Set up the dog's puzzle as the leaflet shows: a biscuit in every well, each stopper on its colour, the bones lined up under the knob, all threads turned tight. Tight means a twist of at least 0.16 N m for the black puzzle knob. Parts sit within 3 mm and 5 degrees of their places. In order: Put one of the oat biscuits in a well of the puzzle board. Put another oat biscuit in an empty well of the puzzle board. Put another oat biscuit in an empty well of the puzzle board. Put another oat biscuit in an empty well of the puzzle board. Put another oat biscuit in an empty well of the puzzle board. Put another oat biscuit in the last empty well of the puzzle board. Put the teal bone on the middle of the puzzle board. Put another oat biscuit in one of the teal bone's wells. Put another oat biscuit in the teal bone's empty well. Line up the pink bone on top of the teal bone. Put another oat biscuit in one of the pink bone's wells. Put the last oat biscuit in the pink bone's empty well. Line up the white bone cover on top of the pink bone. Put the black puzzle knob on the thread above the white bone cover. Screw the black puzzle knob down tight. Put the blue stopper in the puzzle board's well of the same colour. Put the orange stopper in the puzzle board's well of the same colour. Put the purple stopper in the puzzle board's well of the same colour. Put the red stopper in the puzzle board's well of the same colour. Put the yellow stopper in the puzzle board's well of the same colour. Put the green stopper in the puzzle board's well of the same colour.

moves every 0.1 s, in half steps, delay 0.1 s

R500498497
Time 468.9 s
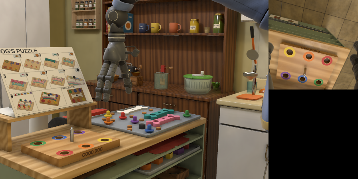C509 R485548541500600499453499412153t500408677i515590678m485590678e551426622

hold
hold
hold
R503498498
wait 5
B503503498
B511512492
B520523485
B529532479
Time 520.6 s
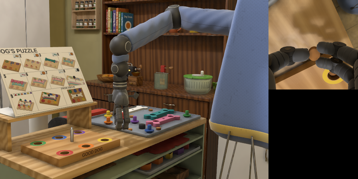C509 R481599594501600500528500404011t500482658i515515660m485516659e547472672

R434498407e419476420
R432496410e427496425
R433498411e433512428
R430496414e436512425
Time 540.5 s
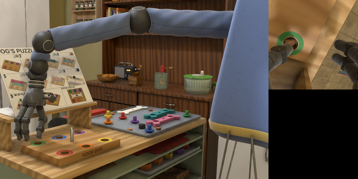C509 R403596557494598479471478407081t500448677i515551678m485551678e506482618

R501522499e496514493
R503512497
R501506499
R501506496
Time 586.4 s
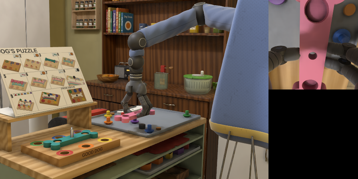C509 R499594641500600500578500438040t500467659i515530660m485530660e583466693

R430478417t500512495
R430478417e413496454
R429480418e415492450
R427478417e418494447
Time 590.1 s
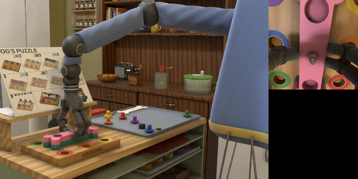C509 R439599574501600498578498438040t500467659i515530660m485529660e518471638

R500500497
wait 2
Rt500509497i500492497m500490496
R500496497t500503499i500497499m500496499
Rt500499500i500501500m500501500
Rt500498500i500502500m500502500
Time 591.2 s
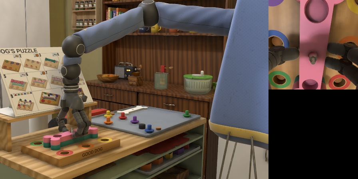C509 R439599574501600498578498438049t500462661i515534661m485534661e518471638

R503494497i500502502
R501474499
R504454501500498500500t500504497i500496495m500496495e506468500
R526446517501492499500t500506495i500489495m500489495
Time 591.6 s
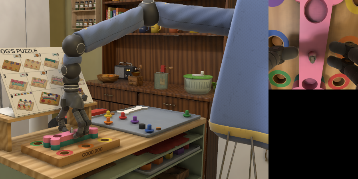C509 R439596574501600498578498438054t500461663i515537665m485538665e519467638

R553454535501484499500t500510496
R572476552500478497500t500501500i500501501m500501501
R582496562501474496500t500497500i500497500m500497500
R582506565501472496500t500503499
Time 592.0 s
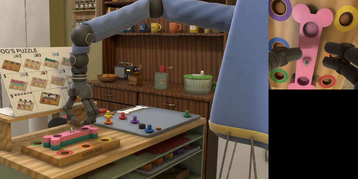C509 R451589583502600499586498449040t500468660i515530661m485530661e528460650

R584504563503472494500t500500501i500494497m500494497e553484558
R584504563501472493500t500500499i500498499m500498499e554480553
R585506562501472493500t500502499e555484552
R585506565501472496500t500507497i500497499m500497499e560488553
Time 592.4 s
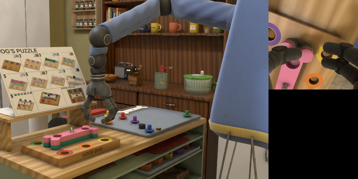C509 R469590598504600501595496468036t500467659i515526659m485526659e541456663

R584506563501474496500t500504500i500500501m500500501e561488552
R584504563500474494500t500502500i500498500m500498500
R584504563501472493500i500502501m500502501
R584504563501472493500
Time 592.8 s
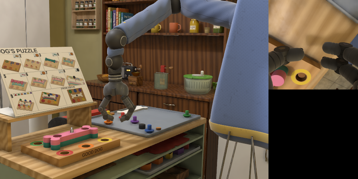C509 R490592614507600503599494491030t500472658i515525660m485525660e555453674

R585506562500474494500e567492544
R587506563500474494500e571490542
R584504563500472494500e572492541
R584504563500472494500e572498538
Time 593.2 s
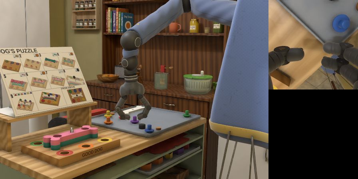C509 R508594628509599504599490511032t500472658i515526660m485527660e571450683

R584504563500474494500e577494536
R582504562500474494500
R582504562500472494500
R581506560500474494500e589536543
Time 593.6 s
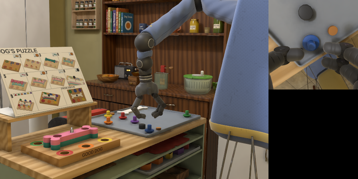C509 R524595641511599505595488529032t500472658i515526660m485527660e589449691

R574508553500476494500e588542542
R555518541500484494500
R530522521501490496500
R511514506
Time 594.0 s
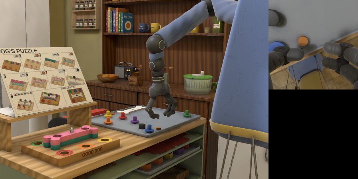C509 R538598652513599506589485543032t500472658i515526660m485527660e602456697

hold
R500498497
hold
R501500499
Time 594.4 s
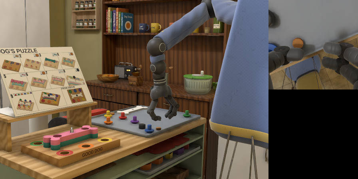C509 R539600652514599507588484544032t500472658i515526660m485527660e602456697

R500516497
R499534493
R499540493
R499534496
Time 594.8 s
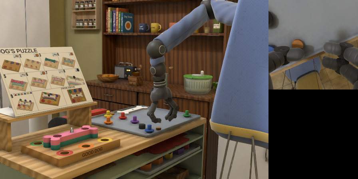C509 R538606652514599507588484544032t500472658i515526660m485527660e599461698

R500520497
Re511524508
R501498499t500499501e516528510
R503500500e520528511
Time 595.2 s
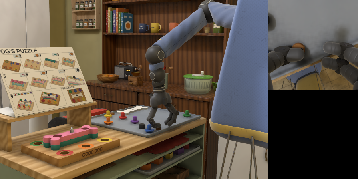C509 R538609652514599507588484544032t500473658i515526660m485527660e600465699

R504500510
R504498521
R504498527t500499501
R506498525
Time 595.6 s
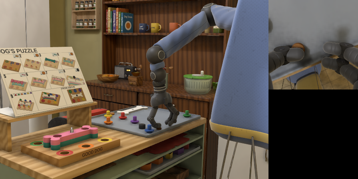C509 R539609656514599507589484544032t500472658i515526660m485527660e604467700

R506498517t500499501
R503496506
R501484499
R497470494499498501500t500500501
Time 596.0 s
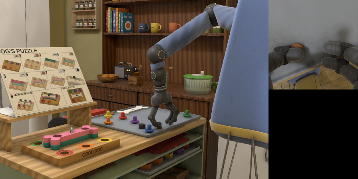C509 R540608659514599507588484544033t500471659i515526660m485527660e606467701

R487466490494488509500
R477472486492480514500t500501500
R472480483492478517500
R474486483490480516500
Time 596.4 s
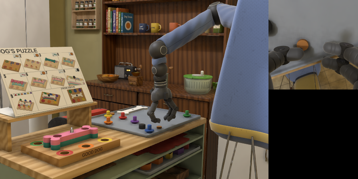C509 R536603657506600504584493553032t500472659i515526660m485527660e613465702

R484492487493488510500e524504504
hold
hold
R500498497
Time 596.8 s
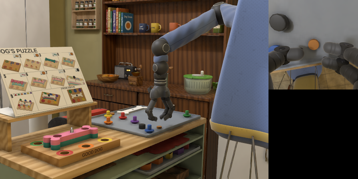C509 R533602655500600500580499559032t500472659i515526660m485527660e615465702

R500500497
R501512499
R501526499e509538508
R500534500e511556511
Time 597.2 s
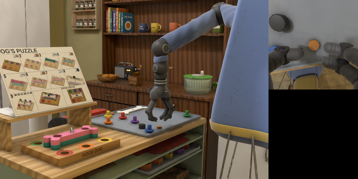C509 R533605655500600500581500559032t500472659i515526660m485527660e616468703

R500536500e506548508
R500528497
R500522494t500504500i500496500m500496500
R501510496t500505500i500495500m500495500
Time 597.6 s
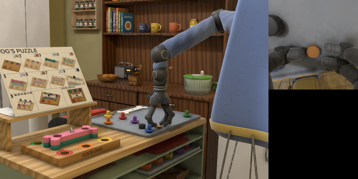C509 R533611656501600500581500559032t500472659i515526660m485527660e615475704

R501504499i500495500m500495500
R501500499t500503500i500495500m500495500
Rt500502500i500495500m500495500
Rt500503500i500495500m500495500
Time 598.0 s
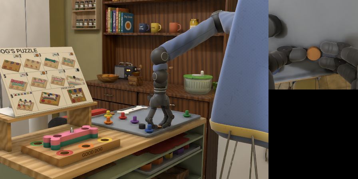C509 R533613656500600500581500559020t500478659i515520660m485520660e615476704

Rt500503500i500495500m500495500
Rt500504500i500495500m500495500
Rt500500499i500499500m500500499
Rt500501499i500499499m500499499
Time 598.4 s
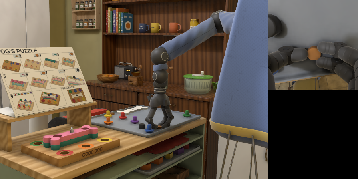C509 R533612656500600500581500559015t500479659i515516661m485516660e615476704

Rt500503498i500498498m500498498
Rt500504498
Rt500505498i500496499m500496499
R500494497
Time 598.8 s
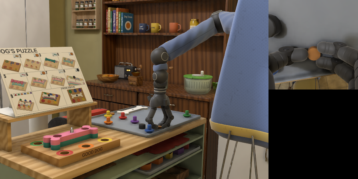C509 R533613656500600500581500559013t500480658i515516660m485516659e615476704

R500474494i500496499
R497452492m500496499
R486438477500502500500t500504499i500496498
R469436461500504500500
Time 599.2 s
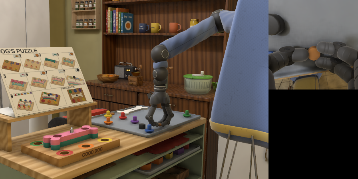C509 R533606655500600500581500559012t500481658i515515660m485515660e615472703

R450448439500508500500e438470483
R439466425500510500500e414476476
R433480417501510499500i500495498m500495498
R430484417500510500500
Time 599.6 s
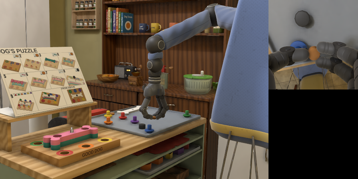C509 R519597639500600500585500553011t500481658i515515660m485515660e597466698

R433488417500510500500
R434488418500512500500e406498464
R432486418499512501500e408494457
R429486418499510501500
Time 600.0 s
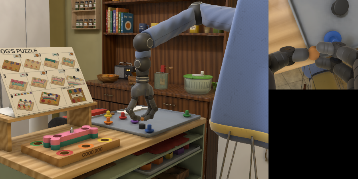C509 R506595624500600500588500547011t500481658i515514660m485514660e575465690

R429488421500510500500
R426486421500510500500
R426488424500510503500
R425488425500510503500e422500442
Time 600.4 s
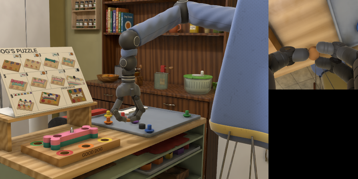C509 R490592607501600500592499540011t500481658i515514660m485514660e556465678

R423488427500512500500
R419484428499512501500e426496435
R418486430500510503500e427474425
R416486434500510503500e430468420
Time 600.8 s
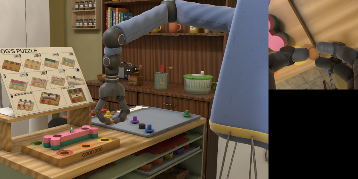C509 R473590592501600500595499532011t500481658i515514660m485514660e539462663

R416486434500510500500
R416488437499510501500
R415488438500510503500
R413488440500512503500
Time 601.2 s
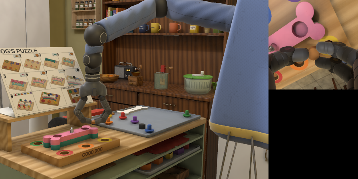C509 R452588577501600500597499524011t500481658i515514660m485514660e525461646

R412486438501512501500
R413490437501510501500
R422500442500508503500
R433512451500508503500e457522427
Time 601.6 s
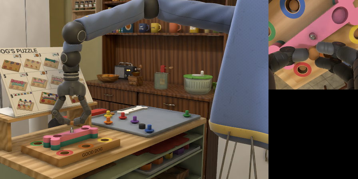C509 R434586565501600500599499516011t500481658i515514660m485514660e514464629

R453526468500506503500
R477532483
R494522494
hold
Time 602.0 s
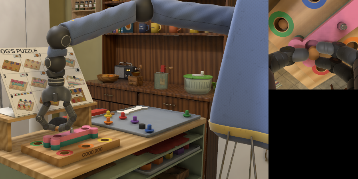C509 R427592560501600500599499513011t500481658i515514660m485514660e509468621

hold
hold
hold
hold
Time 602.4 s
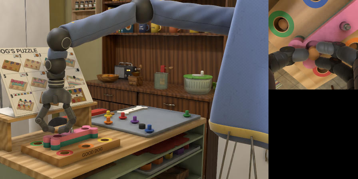C509 R427592560500600500599500513011t500481658i515514660m485514660e510468622

R500510500
R501518501
R501514501
hold
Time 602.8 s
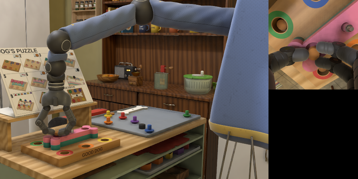C509 R427595561500600500599500513011t500481658i515514660m485514660e509470622

hold
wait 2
Rt500503499i500497498m500497498
Rt500501500i500499500m500499500
Rt500499500i500501500m500501500
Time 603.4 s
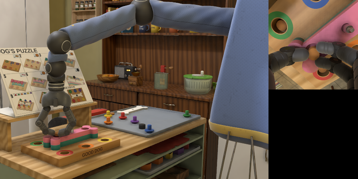C509 R427595561500600500599500513011t500481658i515514660m485514660e509470622

Rt500498500i500502500m500502500
Rt500497500i500504500m500504500
Rt500495500i500505500m500505500
Rt500491501i500511500m500511500
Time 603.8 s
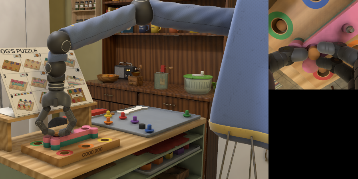C509 R427595561500600500599500513017t500478658i515517660m485517660e509470622

Rt500494500i500509500m500509500
Rt500497500i500506500m500506500
hold
R501494499
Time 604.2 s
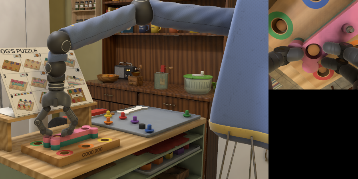C509 R427595561500600500599500513032t500472659i515526660m485526660e509470622

R503474500
R510454504
R528446522501504499500
R550452544501506499500
